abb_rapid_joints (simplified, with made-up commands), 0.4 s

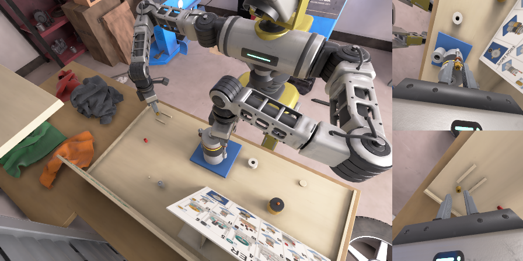R joints 77 95 -93 128 81 -77 64, 289 -383 905, 0 0 -100, 51 86 0, 29. L joints 95 19 -82 111 -82 97 -165, 343 14 1037, 0 0 -100, 98 21 0, 22. Torso joints 426. Base. Camera 628 167 1586, -40 -38 -83, -55 83 -11
T_ROB_R: MoveAbsJ [77.4,94.9,-92.6,127.5,81.3,-77.4,64.0], v10, fine, tool0;
T_ROB_R: g_MoveTo 28.9;
T_ROB_L: MoveAbsJ [94.9,18.9,-82.2,110.8,-82.2,97.2,-165.2], v10, fine, tool0;
T_ROB_L: g_MoveTo 22.1;
Set_torso [426.0];
Set_base [0.0,0.0,0.0];

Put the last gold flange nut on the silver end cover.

T_ROB_L: MoveAbsJ [95.1,18.9,-82.4,110.8,-82.1,97.0,-159.0], v10, fine, tool0;
T_ROB_L: g_MoveTo 27.1;
